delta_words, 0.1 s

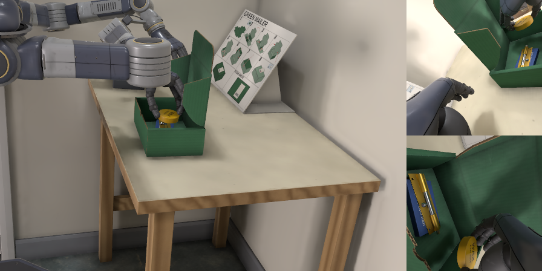R -47 488 1260, 26 85 -47, 88 0 48, 47, tips 15 17 124, 21 80 126, 4 76 125, -13 72 122, -28 74 109. L -64 475 1565, 11 99 -8, -79 14 59, 96, tips 15 12 123, 21 -104 125, 4 -106 125, -13 -107 122, -28 -104 102. Base. Camera 1389, 4 40 92, 100 -9 0

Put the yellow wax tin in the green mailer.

R right 6 down 24 near 1 close 15t501520496i499484498m501495498 L right 0t500500500i500498499m500500500r500500500l499499499 B500500500
